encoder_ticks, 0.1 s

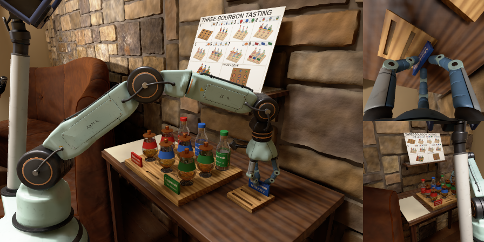R joints 36 38 61 10 68 -35, 515 -359 56, 8 -1 -100, 99 -6 8, 25, tips 0 -20 146, 18 11 146, -17 10 146. Torso joints 157. Base. Camera -148 -772 486, 60 75 -29, 78 -63 -1
2457,2480,2743,2159,2820,1649,25,0,-20,146,18,11,146,-17,10,146,157,0,0,2048

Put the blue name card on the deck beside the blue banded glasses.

2456,2484,2753,2160,2807,1647,18,0,-16,146,15,9,146,-13,8,146,157,0,0,2048
